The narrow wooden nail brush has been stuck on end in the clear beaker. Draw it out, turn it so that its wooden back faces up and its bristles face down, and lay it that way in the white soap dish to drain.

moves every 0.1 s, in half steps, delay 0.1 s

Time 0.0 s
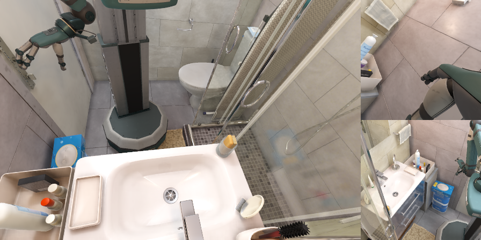C553 R398609373471588462441452435096t515488623i521606624m504606625e409492392

hold
Rm500498500
Ri498500500m500481499
Ri496500500m500456485
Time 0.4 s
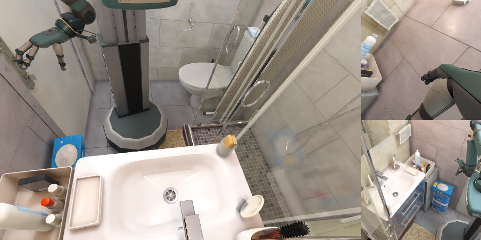C553 R398609373471588462441452435096t515488623i521606624m504600625e409492392

Ri495500500m501445462
Rm502460457
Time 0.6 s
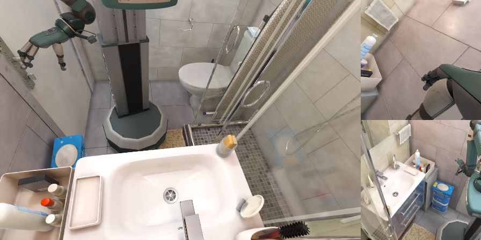C553 R398609373471588462441452435086t515488623i518605624m504572617e409492392

Ri498500500m502483469
Rm501496487
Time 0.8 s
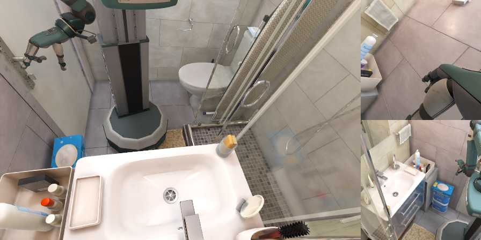C553 R398609373471588462441452435072t515488623i516604624m505545585e409492392

Rm500499493
Rt500501500i500499500
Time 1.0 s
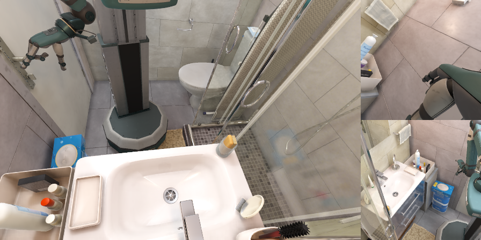C553 R398609373471588462441452435072t515488623i516605624m506544578e409492392

R513498487498496499500t500512501i500489501m500500497
R532498469492490497500t500514501i500488501
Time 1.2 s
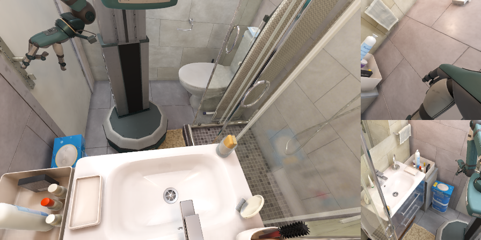C553 R399609372472588461441452435070t515489623i516604624m506544575e409492392

R555498456491484495500t500512501i499489501
R575498452491480493500t500511501i500488501m500500498
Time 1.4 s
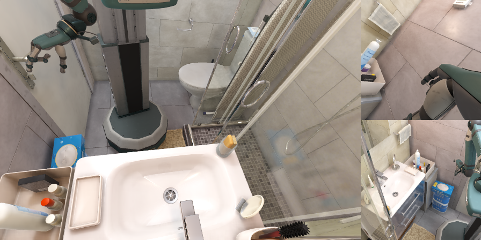C553 R403608368475587457443451434054t515500624i516594625m506544575e412493389

R587498454491478488500t500504500i500495500m500500499
R592500458494476488500t501514500i501487500m500500499
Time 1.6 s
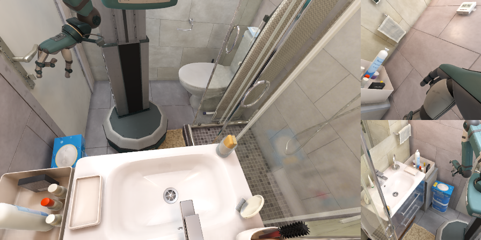C553 R412608363481586453447451431045t515505625i515587626m506544574e417494385

R595502463495476486500t500501500i500499500m500500501
R597502467498476486500t500497500i500504500
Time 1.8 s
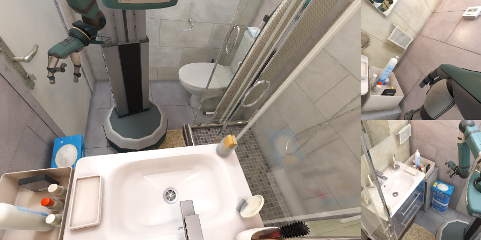C553 R425608357492586449452452427036t516512625i516581626m506544573e428494379

R599502471501476486500
R601502478501476486500
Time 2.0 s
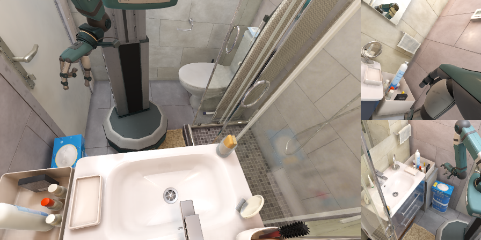C553 R436608354501586449456455422044t515507625i516587626m506544574e437493377

R602504483504476485500
R603504489507476485500
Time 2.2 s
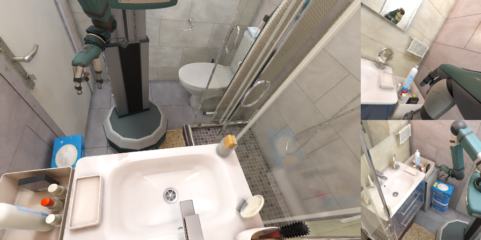C553 R445609353508586450460457419045t515506625i516588626m506544574e441493376

R603504492508478483500
R603506495510478485500
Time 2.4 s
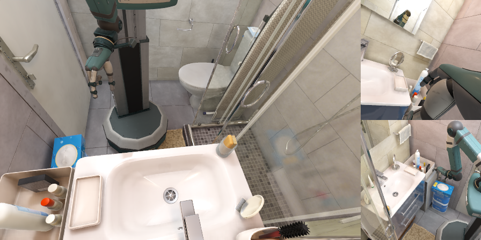C553 R456609352517587454465461415045t515506625i516588626m506544574e449492375

R603506489510478487500
R601504478507480488500
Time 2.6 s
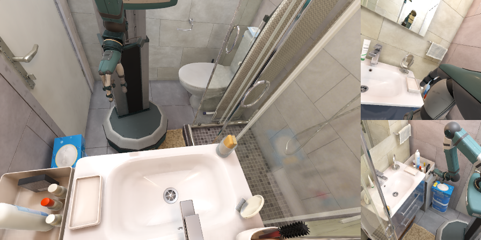C553 R467610351525588459470466411045t515506625i516588626m506544574e458490375

R600502469505482487500
R600502469507482488500
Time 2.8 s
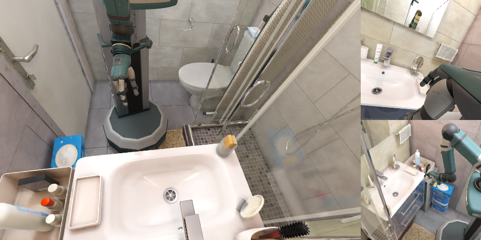C553 R478611348532587463475470408045t515506625i516588626m506544574e466488376

R599504471506484489500
R599504471506484489500
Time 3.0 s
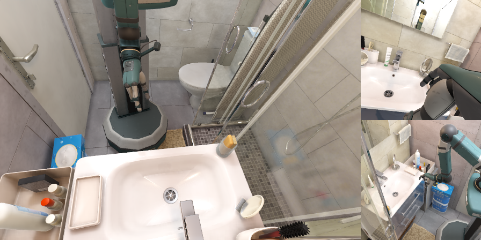C553 R492611344539586468481474405045t515506625i516588626m506544574e476487379

R600504469506486489500
R600504469506486489500
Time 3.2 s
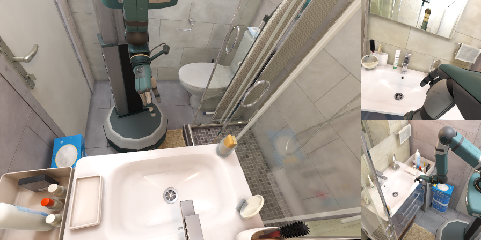C553 R500612342543586472484476404045t515506625i516588626m506544574e479487380

R599506471506488492500
R599506471506488492500
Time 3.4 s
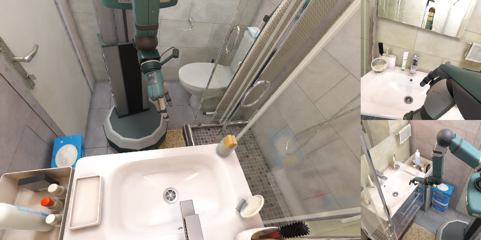C553 R511612338547585476488479403045t515506625i516588626m506544574e484487381

R599508471506490492500
R600510469508490493500
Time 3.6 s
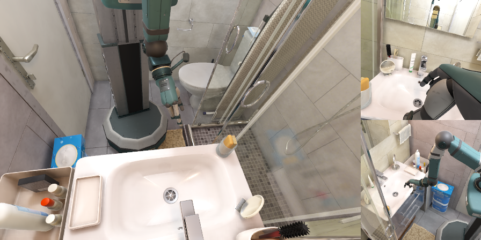C553 R522613335551584480492482402045t515506625i516588626m506544574e489488383

R599510471507490495500
R598510473504490495500
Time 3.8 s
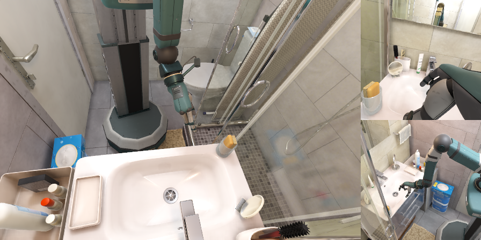C553 R536615331554583486496485401045t515506625i516588626m506544574e496491384

R595514473504490495500
R592514473502492497500
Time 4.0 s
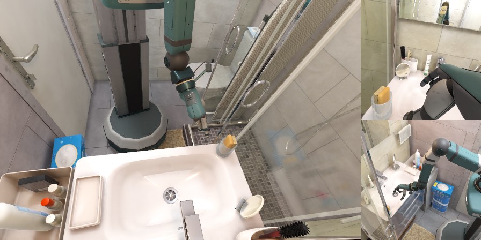C553 R545616329555583488499486401045t515506625i516588626m506544574e498493385

R579514478501492498500
R561512484501494498500
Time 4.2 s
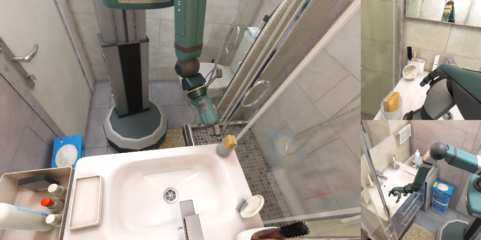C553 R555617326556582491502487401045t515506625i516588626m506544574e502497385

R537508488
R515502494498498499500
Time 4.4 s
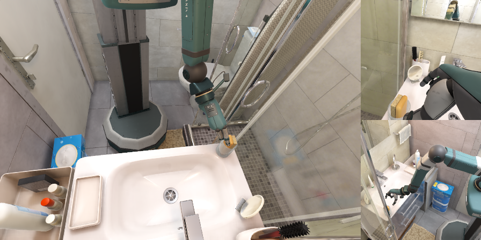C553 R561619325557582492504488401045t515506625i516588626m506544574e505500386

hold
R499500502500500500500
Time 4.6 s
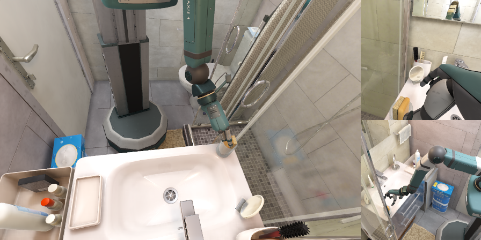C553 R562619324557582492505487401045t515506625i516588626m506544574e506501386

hold
hold
R503508502t500503500i500496500
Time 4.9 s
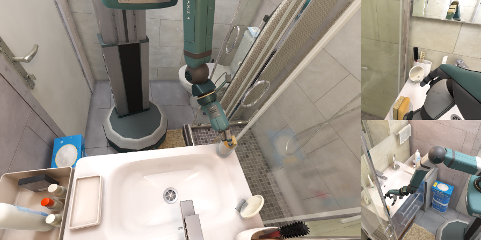C553 R562619324557582492505488401045t515506625i516588626m506544574e506501386

R508520506498498499500
R515528507i500496500
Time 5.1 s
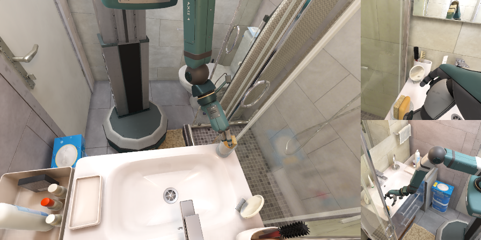C553 R562620325557582493505488401043t515507625i516586626m506544574e506502386

R519530505501498498500t500503500i500496500
R519530502501498498500i500496500
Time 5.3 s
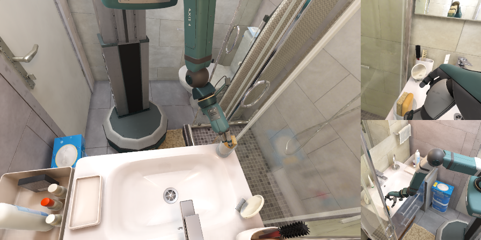C553 R564623325558581493506487401041t515508625i516584626m506544574e507505385

R517526501t500503500i500496500
R514520498498498499500i500495500
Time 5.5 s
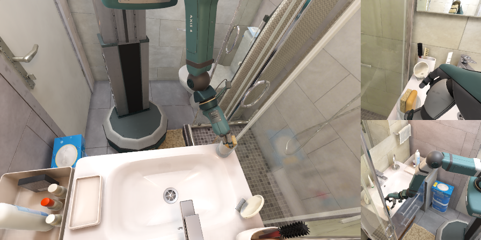C553 R566627326558581494506488401038t516510625i516581626m506544574e509508385

R511516499t500503500i500495500
R506510499t500503500i500495500
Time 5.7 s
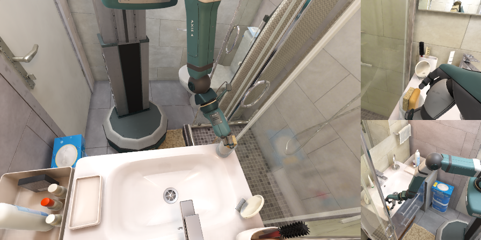C553 R568629325558581494507487401035t515511625i516578626m506544574e510511385

Rt500504500i500495500
R500498500500500500500t500504500i500494500
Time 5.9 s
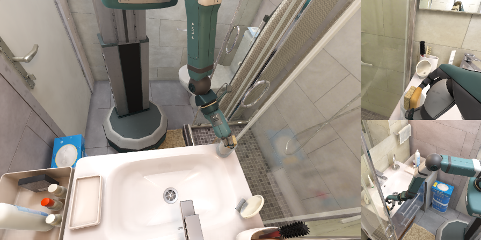C553 R568630325558581494507487401032t515513625i516576626m506544574e510512385

Rt500504500i500494500
Rt500505500i500494500
